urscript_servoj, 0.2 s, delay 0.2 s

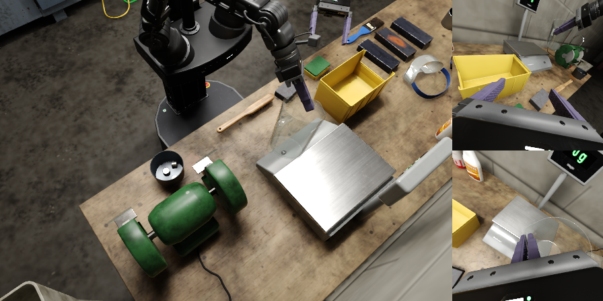R joints -50 27 -34 78 -15 44 155, 680 -54 281, 66 8 -74, 58 -68 44, 5. L joints 23 -5 -16 123 57 62 65, 474 280 176, 62 -66 -43, -69 -72 12, 110. Torso joints 537. Camera 958 -570 1044, -36 28 -89, 61 79 0
servoj([-0.8654, 0.4782, -0.5970, 1.3566, -0.2565, 0.7747, 2.6987]) # right
rq_move(244) # right
servoj([0.3931, -0.0897, -0.2715, 2.1472, 1.0000, 1.0746, 1.1399]) # left
rq_move(0) # left
set_torso([0.537])

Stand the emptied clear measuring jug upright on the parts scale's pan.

servoj([-0.5646, 0.7779, -0.4667, 0.8870, 0.0280, 0.8809, 2.6755]) # right
rq_move(255) # right
servoj([0.3934, -0.0905, -0.2720, 2.1473, 0.9988, 1.0769, 1.1399]) # left
